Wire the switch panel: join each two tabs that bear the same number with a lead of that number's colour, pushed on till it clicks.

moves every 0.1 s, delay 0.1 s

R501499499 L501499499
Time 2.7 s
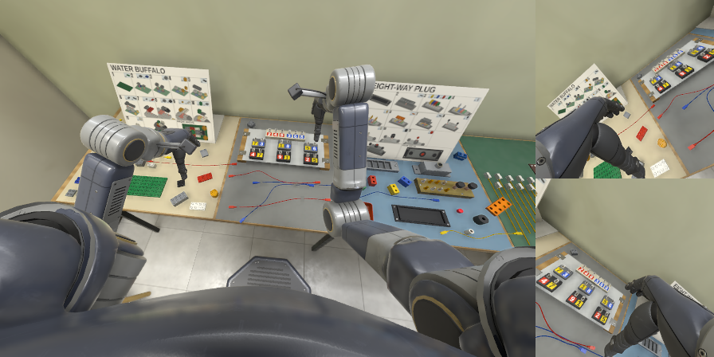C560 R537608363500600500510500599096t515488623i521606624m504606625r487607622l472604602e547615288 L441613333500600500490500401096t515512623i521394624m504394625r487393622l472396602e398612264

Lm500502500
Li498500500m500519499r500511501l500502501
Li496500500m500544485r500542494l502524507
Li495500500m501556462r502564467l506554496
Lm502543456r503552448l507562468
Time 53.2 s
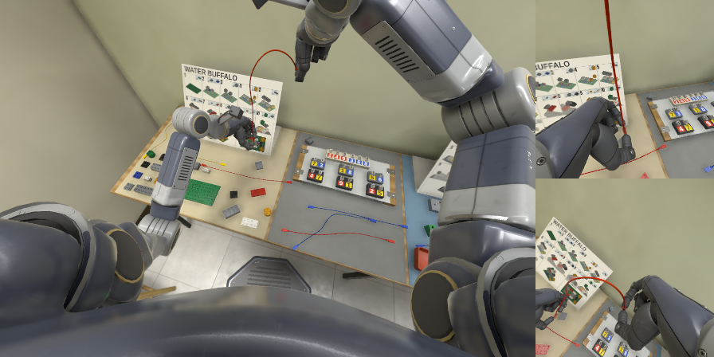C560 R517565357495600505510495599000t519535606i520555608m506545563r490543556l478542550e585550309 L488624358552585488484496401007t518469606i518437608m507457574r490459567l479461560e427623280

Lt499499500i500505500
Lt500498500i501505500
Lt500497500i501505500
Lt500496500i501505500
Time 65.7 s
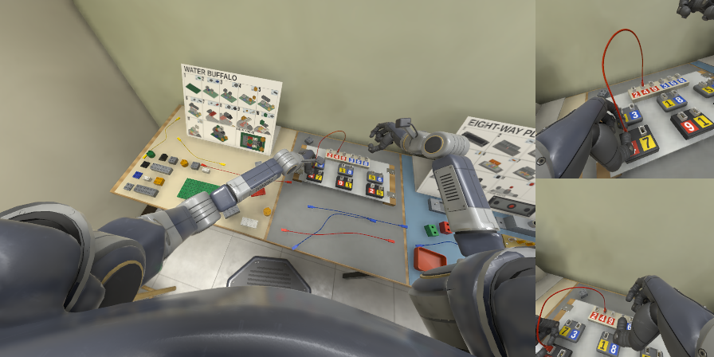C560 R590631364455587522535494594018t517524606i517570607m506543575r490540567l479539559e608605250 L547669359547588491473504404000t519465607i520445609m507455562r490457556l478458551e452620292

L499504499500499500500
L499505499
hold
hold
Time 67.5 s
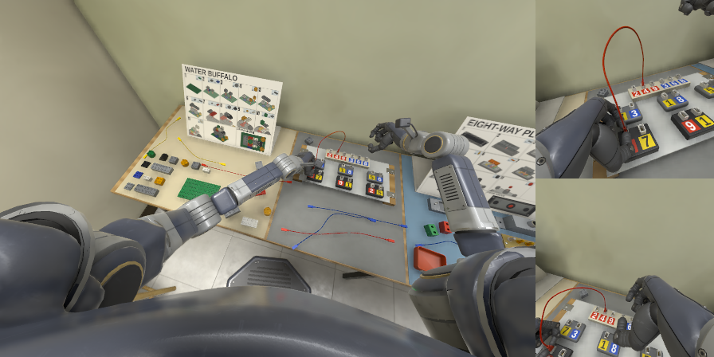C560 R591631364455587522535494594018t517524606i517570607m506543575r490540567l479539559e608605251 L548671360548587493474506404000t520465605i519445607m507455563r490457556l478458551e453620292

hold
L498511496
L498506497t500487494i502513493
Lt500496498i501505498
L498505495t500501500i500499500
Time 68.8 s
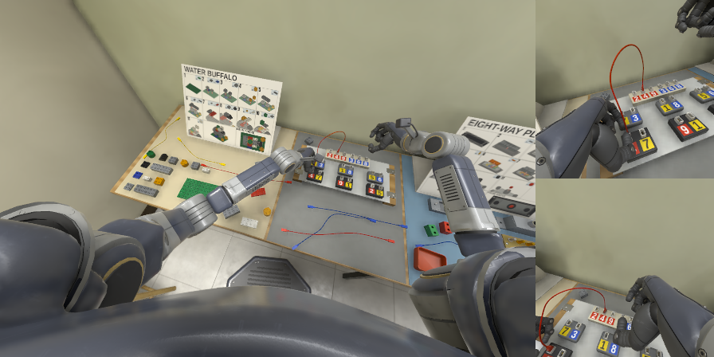C560 R591631363455587522535494594018t517524606i517570607m506543575r490540567l479539559e608605250 L546661358548587490473504404003t520467606i519441607m507456564r490458557l478459551e449620292

L496471499t498511501i498486500m500500506r500502506l501503504
L495469498500501499500t497516501i498483500m499500506r500501504l501501505
L495466498t496513501i498487500m499501505r500500503
L495463498t498508500i499493500r500500502l500500503
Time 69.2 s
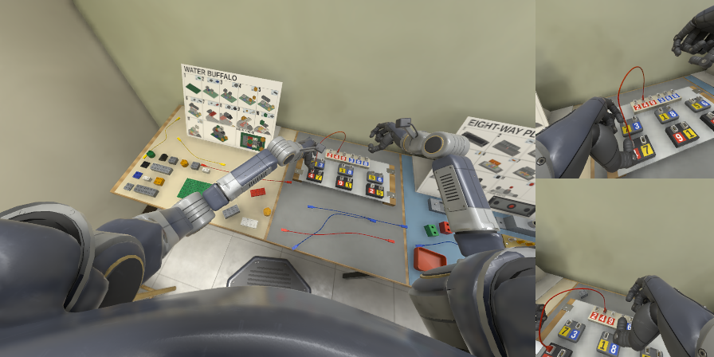C560 R590631363455587522535494594018t517524606i517570607m506543575r490540567l479539559e608605250 L544650358549587489472504404023t517479607i517426608m506456571r490460562l479461556e448620292

L495462498m500500502r500500502
L494463498m500500501r500500502l500500502e497492512
L494467498r500500502
L495472498m500500501r500500502l501500501
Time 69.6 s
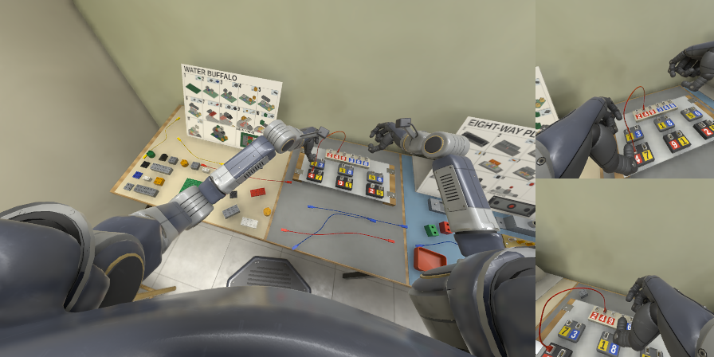C560 R590631363455587522535494594018t517524606i517570607m506543575r490540567l479539559e608605250 L542633357549587490472504404029t516484607i516422607m506457574r490460564l478461559e447617296

L497479499
L498487499
L499494498
hold
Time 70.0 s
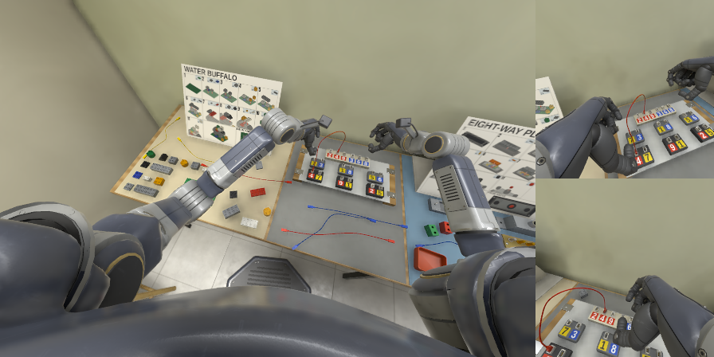C560 R590631363455587522535494594018t517524606i517570607m506543575r490540567l479539559e608605250 L542626357549587489472504404029t516484607i516422607m506457574r490460566l479461560e447615299

L499499499
hold
L499501499t500497499i500504500
L499509500t501488499i501512500
L499519501
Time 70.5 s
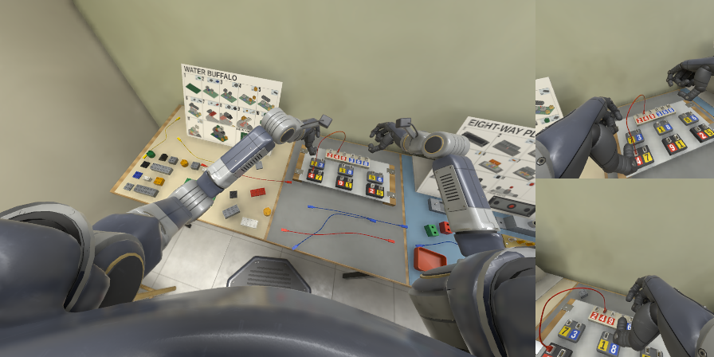C560 R590631363455587522535494594018t517524606i517570607m506543575r490540567l479539559e608605250 L542627357549587489472504404024t516481606i516426608m506457574r490460566l479461560e447615299

L500533502499500500500t500498500i500501500
L500545503498501500500t501496499i501504498m500500498r500500498l500500498
L501551503t500501500i500503500m500499500r500500501l500501500e499506492
L501552503499501500500i500504499m500499500r500500501l500501500
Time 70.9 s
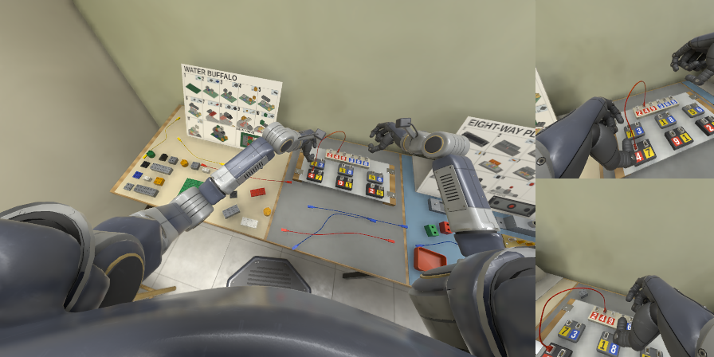C560 R590631363455587522535494594018t517524606i517570607m506543575r490540567l479539559e608605250 L542642358548586487471502404015t517474606i517432607m506457573r490460565l479461559e447618295

L502550502t500495498i501509497m500500498r500499499l500500499
L505547500499500501500t501499500i500501500m500500501r500499500l500499500
L508536498t501494499i501505499m500500499r500500498l500499499
L510522497t500500501i499496502m500500502r500500501l500500501
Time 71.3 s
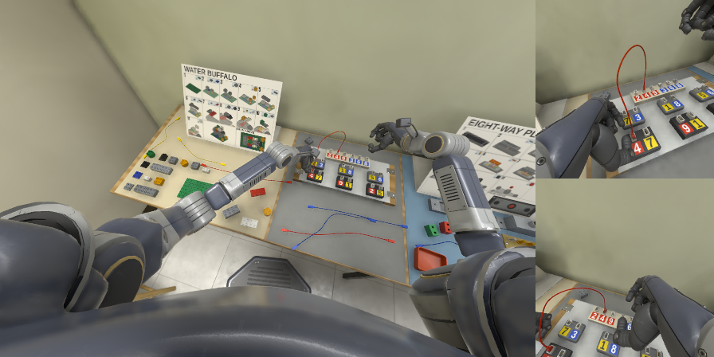C560 R591631363455587522535494594018t517524606i517570607m506543575r490540567l479539559e608605250 L544664359547587485470499405009t517471605i518438606m506456573r490459565l478461559e449619293

L509510497t500500501
L505502497
L502499498l501500501
hold
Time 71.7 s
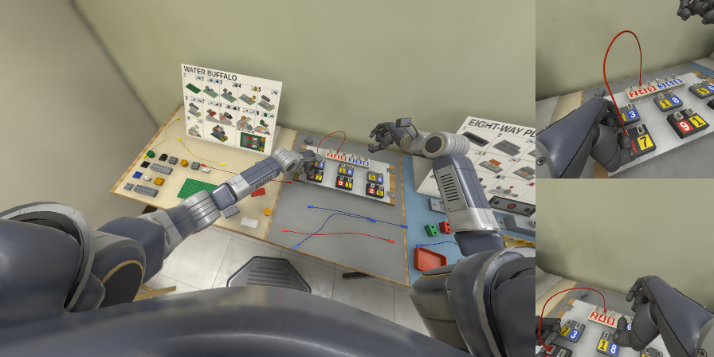C560 R590631363455587522535494594018t517524606i517570607m506543575r490540567l479539559e608605250 L548668358547587485470500404010t517471606i518435607m506456574r490459566l478461559e452619293

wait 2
Lt500495500i500504500
hold
Li500505500
Li500505500
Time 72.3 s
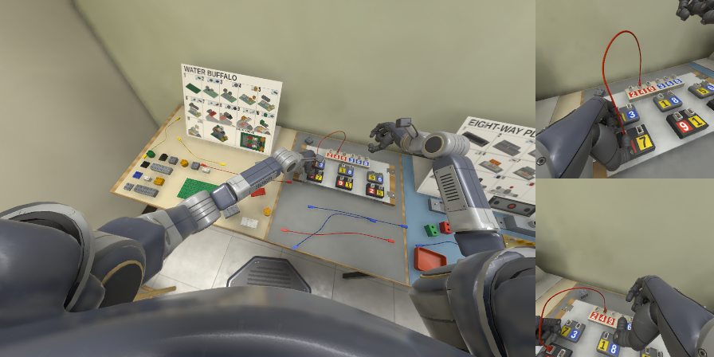C560 R590631363455587522535494594018t517524606i517570607m506543575r490540567l479539559e608605250 L548668358547587485470500404005t517467606i518438608m506456574r490459566l479461560e452619293

Lt500499500i500505500
Lt500499500i500505500
Lt500498500i500505500
Lt500497500i500505500
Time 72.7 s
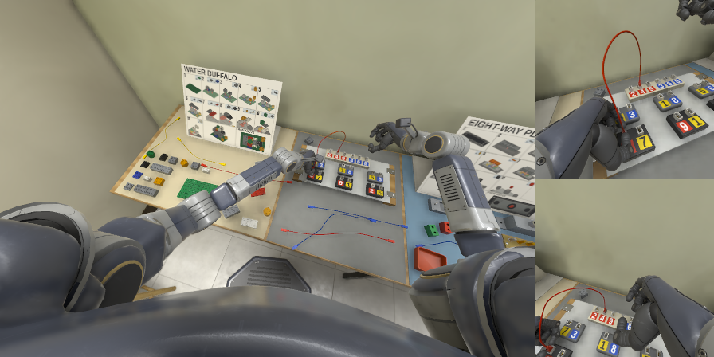C560 R590631363455587522535494594018t517524606i517570607m506543575r490540567l479539559e608605250 L548668358547587485470500404001t517466606i518442608m506456574r490459566l479461560e452619293

Lt500497500i501505500
Lt500497500i500500499
Lt500500499i500502499
Lt501497498i501505497m500500498r500500499l500500498
Lt501495496i502508496m500500497r500500497
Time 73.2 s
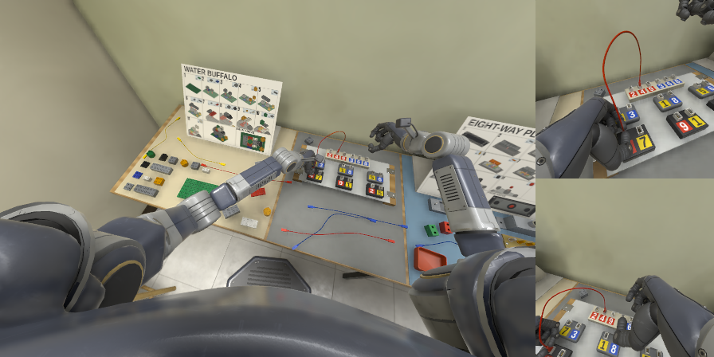C560 R590631363455587522535494594018t517524606i517570607m506543575r490540567l479539559e608605250 L548668358547587485470500404000t517463606i519445608m506456574r490459566l479461560e452619293

Lt501494497m500500497l501500497
Lm500500497r500500497
Lm500500497r500500497l501499497
Lm500500497
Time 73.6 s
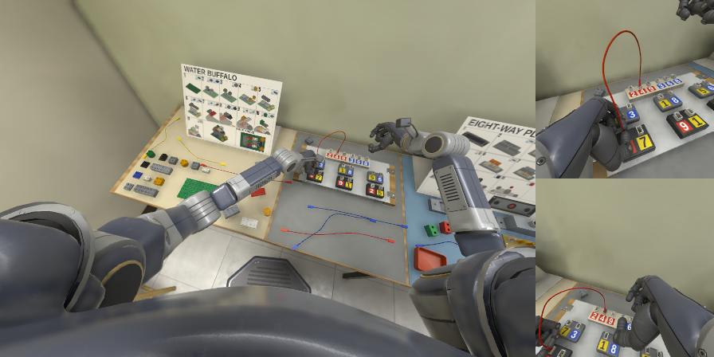C560 R590631363455587522535494594018t517524606i517570607m506543575r490540567l479539559e608605250 L548668358547587485470500404000t518464606i520446608m506456570r490460563l479461557e452619293

Li500507496m500500497r500500497l500500498
Lm500500497r500500497l500500498
L499500499t501490495i501511494m500500497l500500498
L498502498t502484491i503516490m500500497r500499498
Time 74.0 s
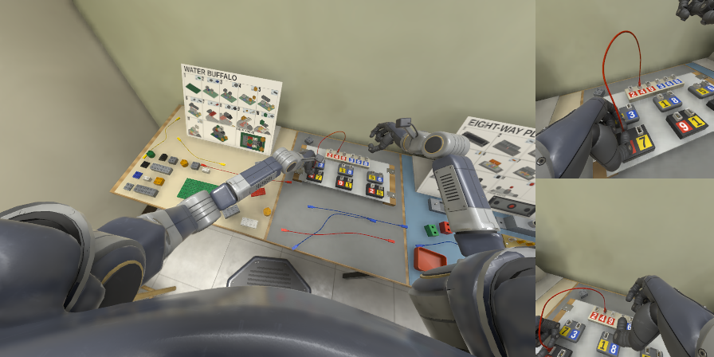C560 R590631363455587522535494594018t517524606i517570607m506543575r490540567l479539559e608605250 L548668358547587485470500404000t517464606i519446608m506456567r490460559l479460554e452619293

L498505498i503516489r500499498l500499498
L497507498m500499498
L497509498500500500500t503484491i503515489r499499498
L497510498l500499499
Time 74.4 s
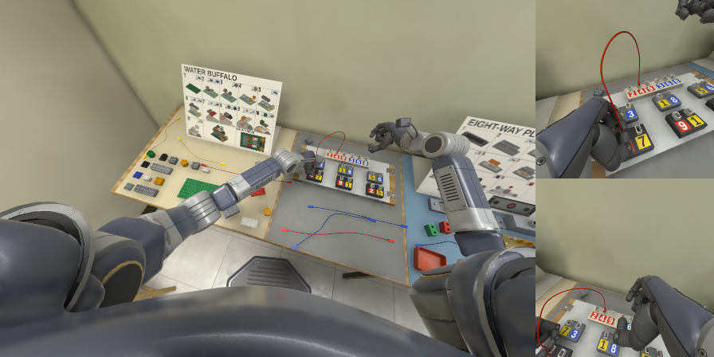C560 R590631364455587522535494594018t517524606i517570607m506543575r490540567l479539559e608605251 L548669358548587485470500405000t517463605i520448607m506456564r490459557l479459552e452619294

L496510498
Lt502487494i502511494r500499499
Lt502490496i501508496r500499500
Lt502493498i501506498m500500501r500499501l500500501
Lt501495499i500503499m500500502r500500502l501501502
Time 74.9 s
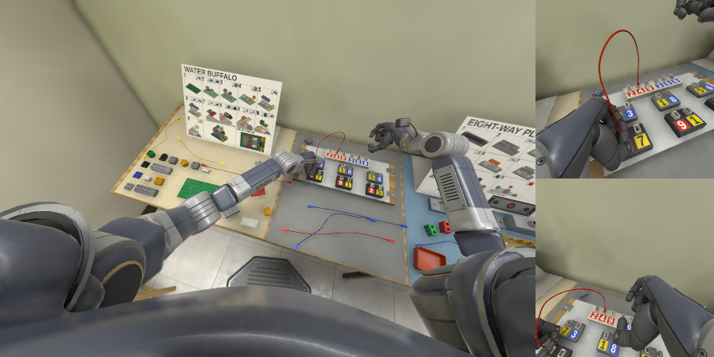C560 R590631364455587522535494594018t517524606i517570607m506543575r490540567l479539559e608605251 L549669358548586486470501405000t517461604i520451606m506455563r490457556l478458551e452619294

L496507499t501498500i500501500m500501504r500501503l501501503
L497503499m500501504r500501504l501501503
L497501499i500500501m500501503r500501502l501501502
L497500497t501501501i499496501m500501503r500502503l501501502
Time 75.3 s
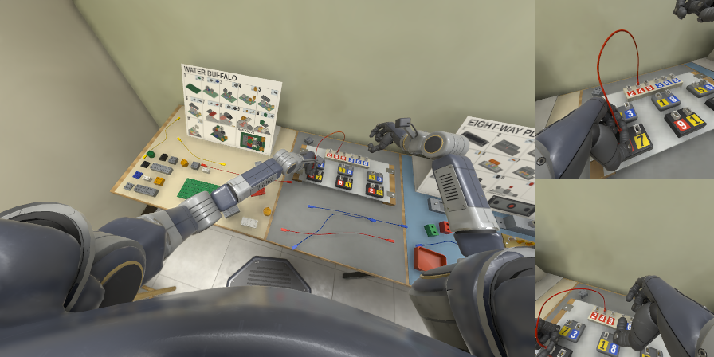C560 R590631364455587522535494594018t517524606i517570607m506543575r490540567l479539559e608605251 L549669358548587485470500405000t517461605i520450606m506456567r490458560l479460554e452619293

L497499497t500505502i498491502m500501504r500501505l501502503
L496498498t500506502i498490501m500501504
L495494500t500505501i499491501m500500502l500500502
L495488501501499500500i499493501m500500502r500500502l500500502
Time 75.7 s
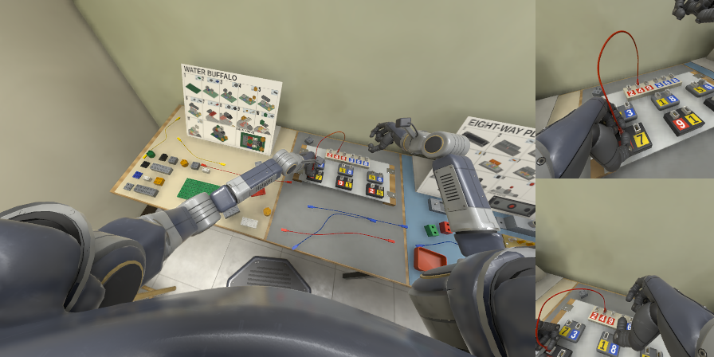C560 R590631364455587522535494594018t517524606i517570607m506543575r490540567l479539559e608605250 L548668357547587485470500405003t517467607i518440608m506458572r490460565l479462558e451620292

L496483501502499499500i499495501m500499502
L495481501i500499500
L495478501501499499500t499508501i499493500e494498503
L495476500t499516501i499486499m500499501
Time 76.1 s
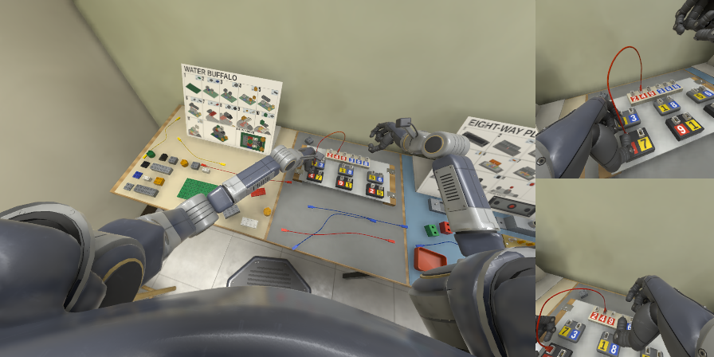C560 R590631363455587522535494594018t517524606i517570607m506543575r490540567l479539559e608605250 L546661358548587487471502404006t517468607i518436608m506457573r490460566l479462559e450620292

L495474500501500500500t498513501i498487499
L495471499501500500500t499509501
L494468499t499504499
L494466498
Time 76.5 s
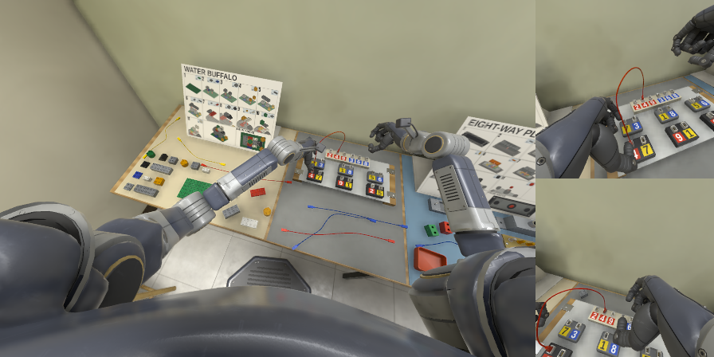C560 R590631363455587522535494594018t517524606i517570607m506543575r490540567l479539559e608605250 L545650358549587489472503404028t516482608i516423607m506456574r490460566l479462559e448619293

L495464498t500501499
L495465498
L495467498
L496471498e498492511
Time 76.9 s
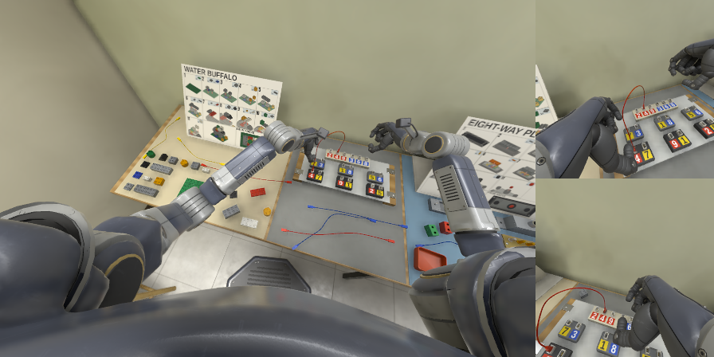C560 R590631363455587522535494594018t517524606i517570607m506543575r490540567l479539559e608605250 L543635357549587489472504404029t516484607i516422607m506456574r490460566l479462559e448618295

L496477498
L497484498
L498491499
L499496499
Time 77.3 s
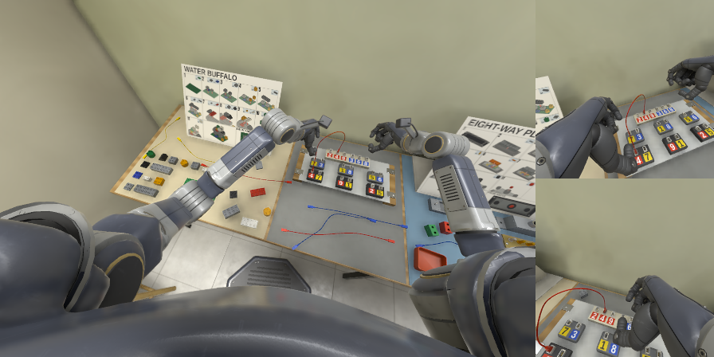C560 R590631363455587522535494594018t517524606i517570607m506543575r490540567l479539559e608605250 L542626357549587489472503404029t516484607i516422607m506456574r490460566l479462559e447615299

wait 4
L499500499
hold
hold
hold
Le495496504
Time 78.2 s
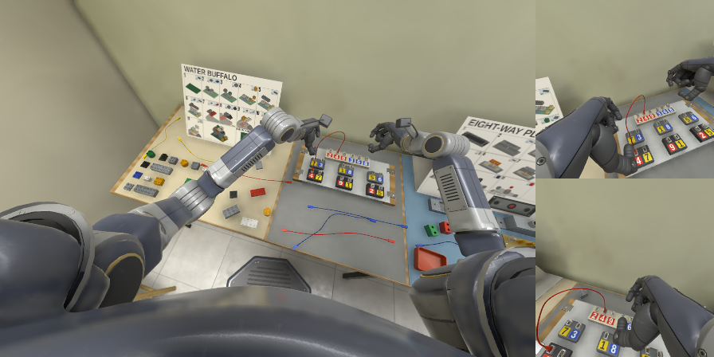C560 R590631363455587522535494594018t517524606i517570607m506543575r490540567l479539559e608605250 L542626357549587489472503404029t516484607i516422607m506456574r490460566l479462559e447615299

Le488489512
Le483484518
Le482481520
L499499499e483478520
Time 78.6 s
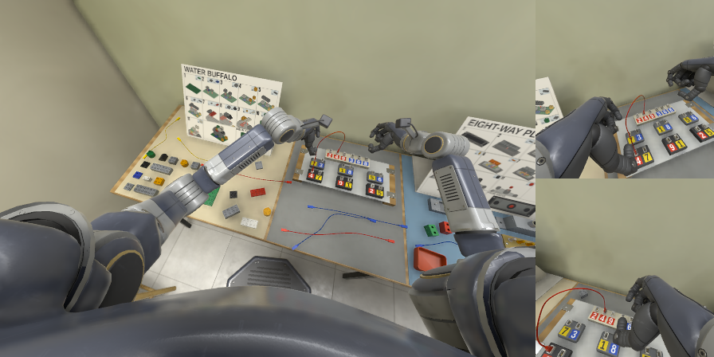C560 R590631363455587522535494594018t517524606i517570607m506543575r490540567l479539559e608605250 L542626357549587489472503404029t516484607i516422607m506456574r490460566l479462559e443611303

Le484475519
Le485472519
Le487470519
Le489469518
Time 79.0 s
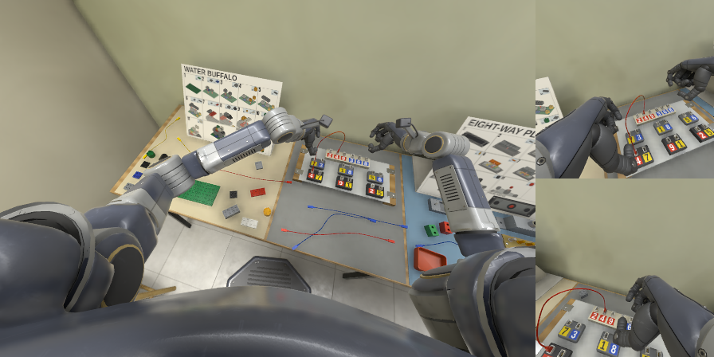C560 R591631363455587522535494594018t517524606i517570607m506543575r490540567l479539559e608605250 L542626357549587489472503404029t516484607i516422607m506456574r490460566l479462559e434597314

Le491467517
Le494471514
hold
hold
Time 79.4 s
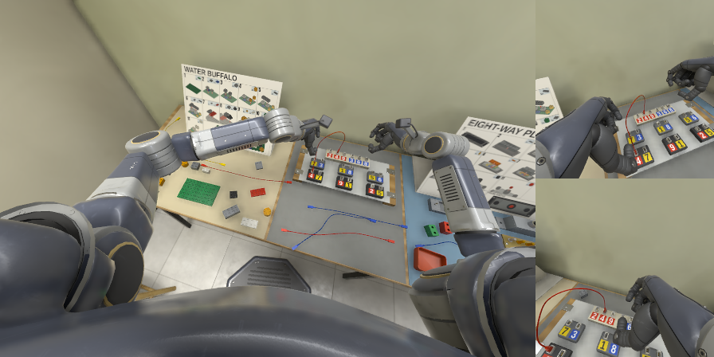C560 R591632363455587522535494594018t517524606i517570607m506543575r490540567l479539559e608605250 L542626357549587489472503404029t516484607i516422607m506456574r490460566l479462559e432587319

hold
hold
R499499497t500503500i500496500 L494500496501499501500t501496499i501504500
R498498495500499500500t500502500i500498500m500500499r500500499 L488499493501499502500t501488499i501512500
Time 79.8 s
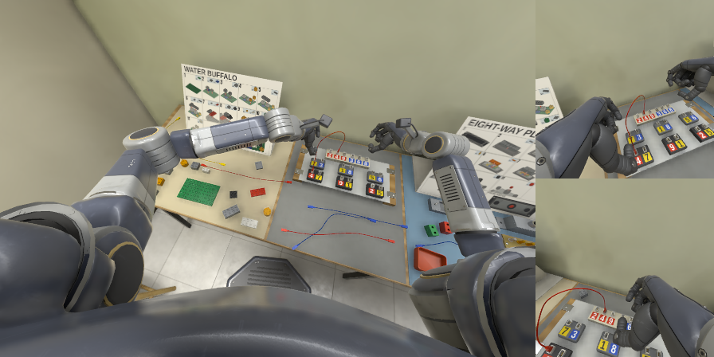C560 R591631363455587522535494594018t517524606i517570607m506543575r490540567l479539559e608605250 L541626357549587489472503404029t516484607i516422607m506456574r490460566l479462559e432586319

R497497491500498500500t500503500i500497500 L480499488500498504500t501488500e486498497
R497497487499497500500 L472499483500497506500t501490500i501510500e482497496
R497497484499496500500t501504499i501496499m500500497r500500498l500500498 L465499479501496507500e477497494
R496496483499496501500t500499500i500499500m500500501r500500501l499500500 L460499476500495508500e475497492
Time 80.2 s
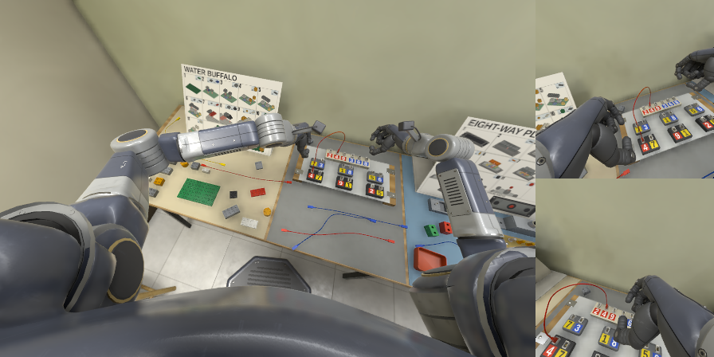C560 R590631359454587520532495595014t517527606i517567607m506543574r490540566l479539559e608605247 L531626351543590492476502403011t517471607i517435607m506456574r490460566l479462559e426586318

R496496482499496501500t500502499i500497499m500500499r500500499l500500499 L458498475500495509500t500505499i501504499m500500499r500500499l500499500e475496491
R496496482499496500500t500499501i500501501m500500502r500500501l500500501 L458499475500496509500t500503500i500501500m500501500r499500500l500499501e475496490
R497496482499496500500 L459500475500496509500t500500499i500502499r500500499e477495490
R496496482499495500500 L459500475501495509500t501493498i501505498m500500498r500500498l500500498e478494490
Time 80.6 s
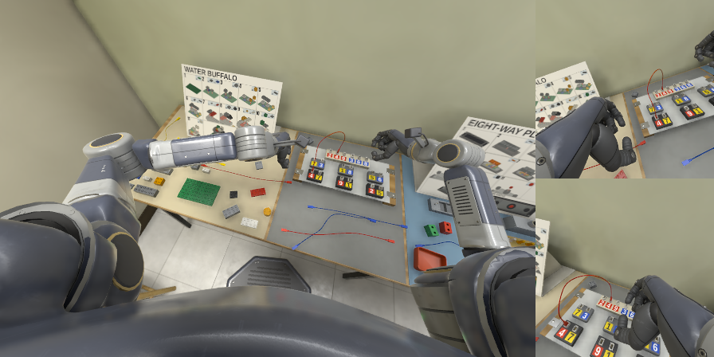C560 R589629351453587516525496597012t517528606i518566608m506543574r490540566l479539559e608606241 L511626340530595495484500401010t517473606i518438607m506457574r490460566l479461560e412585312

R497496482499495500500 L459499475501495509500t500499500i500500501m500499500r501500500l500501500e478493490
R497496482499496500500 L458499475500495509500t500497499i500502499m500500499r500500499l500500499e479494488
R497496482499496500500 L458500475500495510500t500501502i499496502m500500502r500500502l500500501e478493488
R496496482499496501500 L459500475500495510500t500500501e480492488
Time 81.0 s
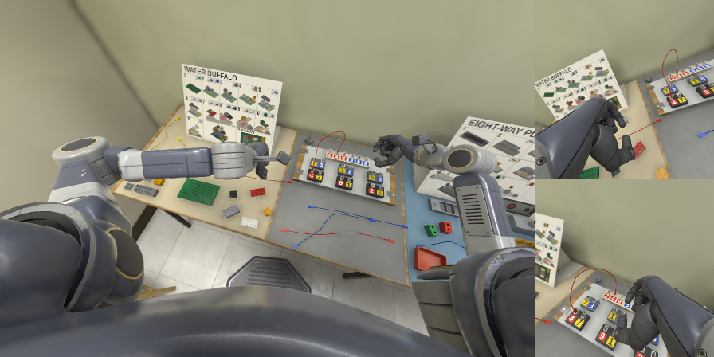C560 R587628343452587511519498598013t517528607i518566608m506543574r490540566l479539559e607606236 L492626329518598499492500400005t518469605i518440607m507457573r490460565l478461559e402582307

R497496483499496501500 L459500475500496509500r500500501e479490486
R497496483499495500500 L459500476500496509500e479489485
R497496484499496500500 L463500478500496508500e482490485
R497497486499497500500 L469500482500496507500
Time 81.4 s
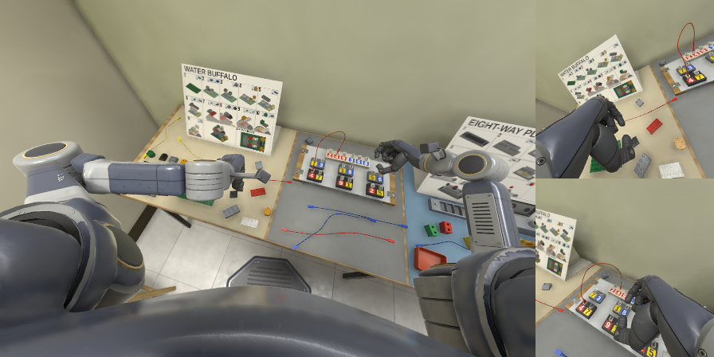C560 R586626337451587507513499599013t517528607i518566608m506543574r490540566l479539559e607606233 L477626321507600500497500400008t518469606i518437608m507457575r490460566l478461559e395579302

R498498490 L478500487500497505500
R498499494500498500500 L486500491500498504500
L493500495
hold
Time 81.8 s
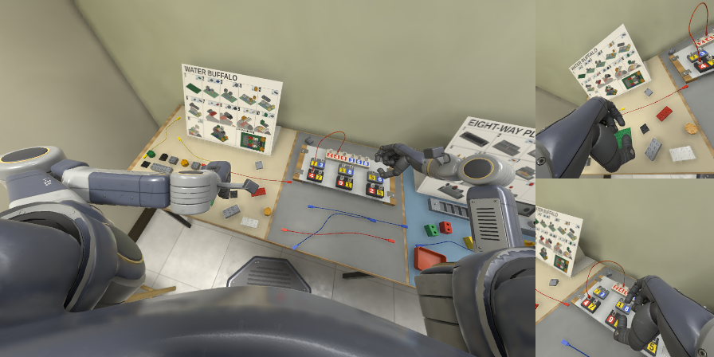C560 R585626333450587505510499599013t517528607i518566608m506543574r490540566l479539559e606606230 L468626316500600500501500400008t518469606i518437608m507457575r490460566l478461559e390576297

R500499499
hold
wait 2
R500500499
R501500499
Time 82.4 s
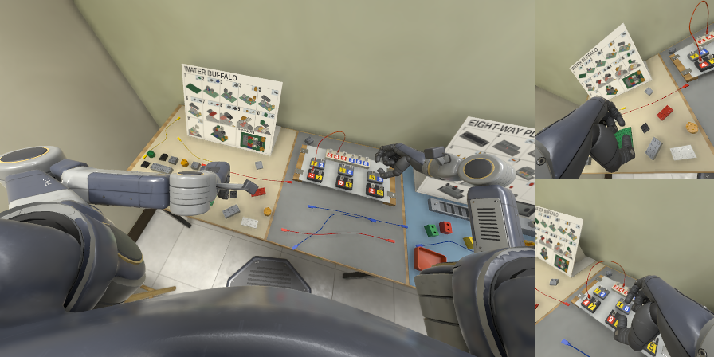C560 R586626333450587505510500599013t517528607i518566608m506543574r490540566l479539559e606606230 L468626316500600500501500400008t518469606i518437608m507457575r490460566l478461559e390576297

hold
hold
hold
B498497497
B492486487
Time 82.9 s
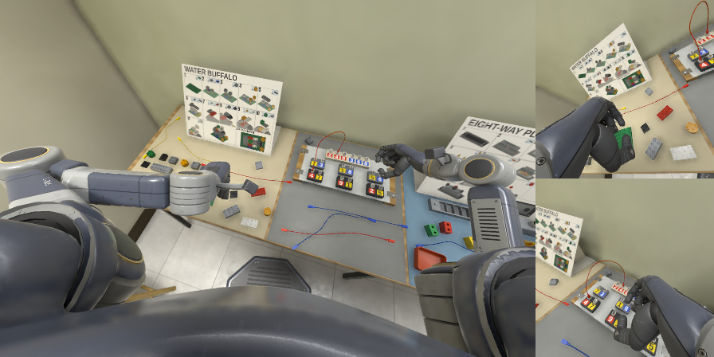C560 R586626333450587505510500599013t517528607i518566608m506543574r490540566l479539559e606606230 L468626316500600500501500400008t518469606i518437608m507457575r490460566l478461559e390576297

B485473473
B478462462
B474456456
B473455455
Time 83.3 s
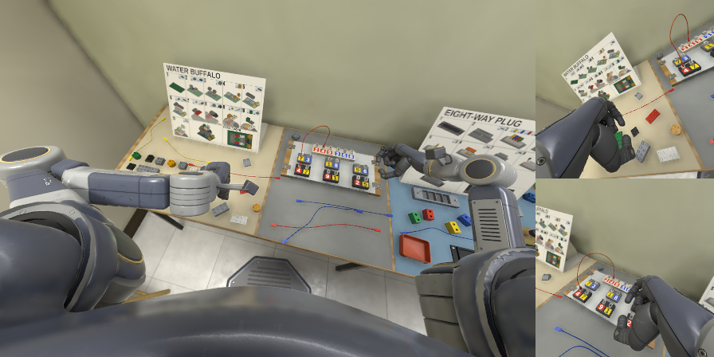C560 R587626332451587505510500599013t517528607i518566608m506543574r490540566l479539559e610606225 L469626315500600500501500400008t518469606i518437608m507456575r490460566l478461559e396577297

L499499499500500500500 B476461461
B483472471
B492486485
hold
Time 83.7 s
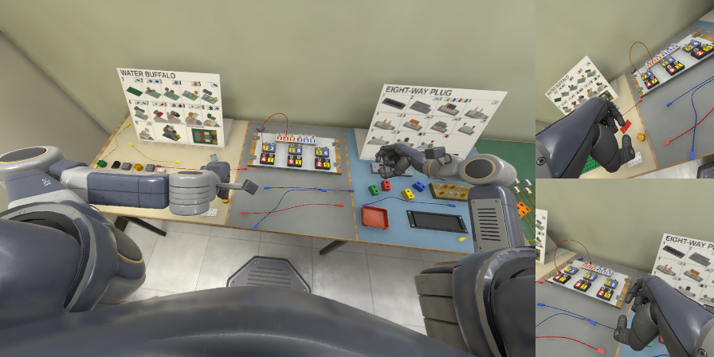C560 R585626334450586506510499599013t517528607i518566608m506543574r490540566l479539559e603606232 L467625316499600501501501400008t518469606i518437608m507456575r490460566l478461559e387576299

R495500503
hold
hold
hold
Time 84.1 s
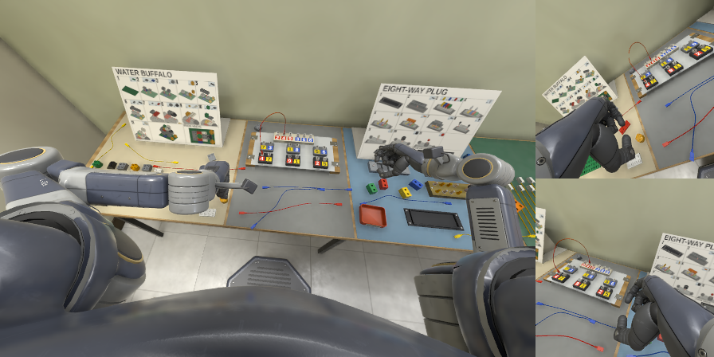C560 R586626333451587505510500600013t517528607i518566608m506543574r490540566l479539559e607606229 L468626316500600500501500400008t518469606i518437608m507456575r490460566l478461559e391576297

hold
hold
hold
hold
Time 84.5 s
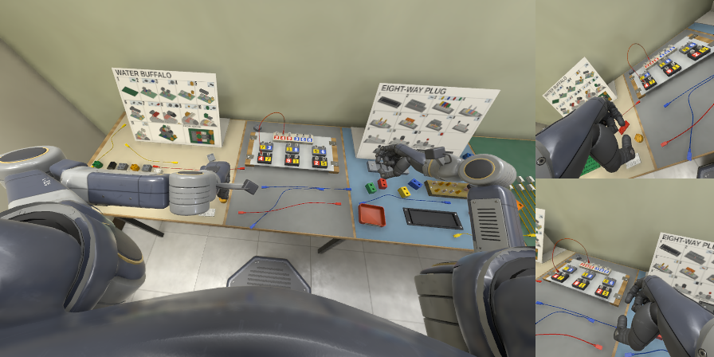C560 R586626333450587506510499599013t517528607i518566608m506543574r490540566l479539559e606606230 L468625316500600500501500400008t518469606i518437608m507456575r490460566l478461559e390576298

L499501499
L500505498
L501512498
L501523499
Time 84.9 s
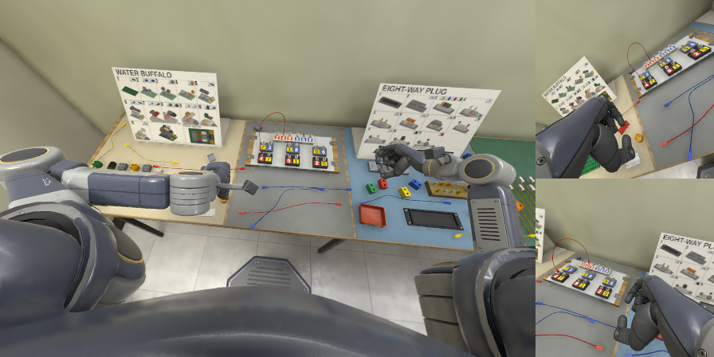C560 R586626333450587505510500599013t517528607i518566608m506543574r490540566l479539559e606606230 L468627316500600500501500400008t518469606i518437608m507456575r490460566l478461559e390577297

L501533499
L501541499e502512497
L501547499e504513498
L501549499e505516497
